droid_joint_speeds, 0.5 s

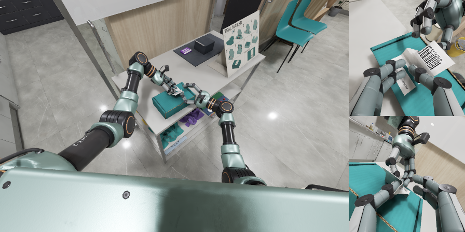R joints 12 -3 82 84 -59 -31, 603 -14 114, 50 86 0, 71 -41 58, 23, tips 0 -22 146, 12 19 146, -12 19 146. L joints 45 -3 56 43 -97 17, 631 45 89, -1 -70 -71, -99 -9 10, 4, tips 0 11 145, 12 -10 147, -12 -9 146. Torso joints 701. Base. Head 4 58. Camera 121 5 627, 52 4 -85, 7 -100 0

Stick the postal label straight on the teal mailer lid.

[0.00, -0.01, 0.28, -0.63, -0.18, 0.68, 0.83, 0.000, 0.002, 0.000, 0.000, 0.000, 0.000, 0.000, 0.000, 0.000, 0.00, 0.00, 0.00, 0.00, 0.00, 0.00, 0.95, 0.000, 0.000, 0.000, 0.000, 0.000, 0.000, 0.000, -0.002, 0.000, 0.000, 0.000, 0.000, 0.000, 0.00, 0.00]
